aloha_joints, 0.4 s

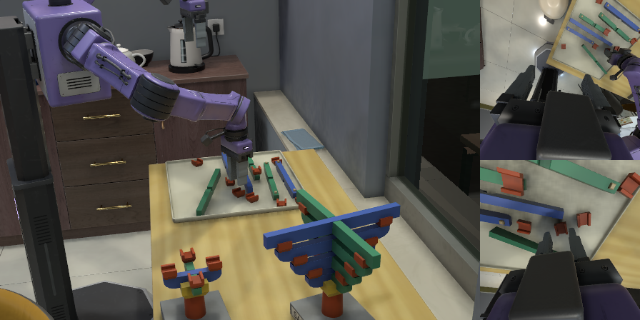R joints 44 73 109 109 -87 -84 54, 419 -344 59, 0 0 -100, 14 -99 0, 35. L joints 131 7 71 90 102 97 -138, 421 -54 402, 0 0 -100, 0 -100 0, 94. Torso joints 805. Base. Camera -190 -1789 772, 36 85 -39, 91 -41 -4
[2.293, 0.130, 1.237, 1.566, 1.786, 1.687, -2.402, 1.00, 0.776, 1.272, 1.897, 1.910, -1.514, -1.464, 0.942, 0.37, 0.805, 0.000, 0.000, 0.000]

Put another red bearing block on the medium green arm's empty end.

[2.294, 0.129, 1.237, 1.567, 1.786, 1.687, -2.402, 1.00, 0.772, 1.276, 1.892, 1.905, -1.518, -1.451, 0.924, 0.37, 0.805, 0.000, 0.000, 0.000]
